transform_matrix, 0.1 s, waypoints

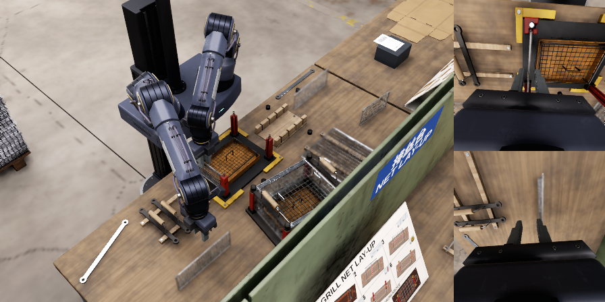R 586 -437 139, 0 1 -100, 100 -2 0, 30. L 374 -217 120, 1 0 -100, 3 100 0, 22. Base. Camera 1244 -926 1430, -48 46 -75, 71 70 -4
right matrix: 0.015 1.000 -0.002 0.586 1.000 -0.015 0.005 -0.437 0.005 -0.002 -1.000 0.139; gripper: 0.030
left matrix: -1.000 0.030 0.005 0.374 0.030 1.000 0.003 -0.217 -0.005 0.003 -1.000 0.120; gripper: 0.022
base: 0.000 0.000 0.000

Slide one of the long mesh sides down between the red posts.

right matrix: 0.013 1.000 0.004 0.586 1.000 -0.013 0.004 -0.437 0.004 0.004 -1.000 0.140
left matrix: -0.991 0.136 0.005 0.373 0.136 0.991 0.003 -0.207 -0.004 0.003 -1.000 0.167
base: 0.001 0.000 0.000
